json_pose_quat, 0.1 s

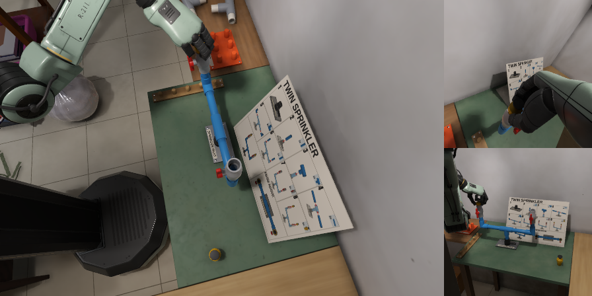R 662 226 303, 26 12 -96, 47 -88 2, 26, tips 20 32 148, 31 78 150, 8 76 150, -13 52 67. Base. Camera 595 -270 821, 8 34 -94, 96 -28 -2
{"arm": {"position": [0.662, 0.226, 0.303], "rotation": [0.025, -0.960, -0.242, -0.140], "gripper": 0.026, "thumb": [0.020, 0.032, 0.148], "index": [0.031, 0.078, 0.150], "middle": [0.008, 0.076, 0.150], "ring": [-0.013, 0.052, 0.067]}, "base": [0.000, 0.000, 0.000]}

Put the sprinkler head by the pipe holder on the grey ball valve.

{"arm": {"position": [0.663, 0.226, 0.303], "rotation": [0.035, -0.964, -0.241, -0.110], "gripper": 0.011, "thumb": [0.021, 0.057, 0.141], "index": [0.029, 0.067, 0.147], "middle": [0.007, 0.064, 0.145], "ring": [-0.013, 0.052, 0.066]}}
